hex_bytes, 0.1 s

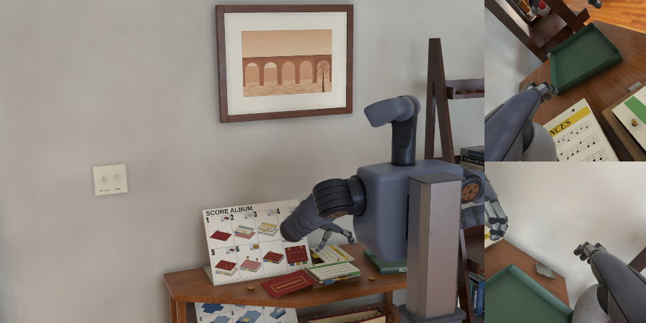R 632 754 2031, -13 85 51, -20 -53 82, 96, tips 15 -36 107, 21 130 107, 4 130 108, -13 131 105, -31 124 84. L 365 820 2091, 7 100 -1, -96 6 -28, 96, tips 15 34 108, 22 -127 109, 4 -128 111, -12 -128 107, -30 -123 86. Base. Camera 886, -1 20 98, 100 3 0

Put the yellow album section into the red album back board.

8008008008008008000008008008008008008008008008008008008008008008007DD7F88678008008000008007F37F37F380080080080D800800800800800800800800800800
